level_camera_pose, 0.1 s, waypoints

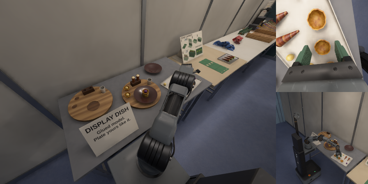R 421 608 672, 35 92 16, 42 0 -91, 70. Base. Head -35 47. Camera 657, 0 73 68, 100 0 0
R605652418535592516542500409070 B500500500 E500500

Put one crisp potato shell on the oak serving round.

R606657419536592516540501409070 E501500
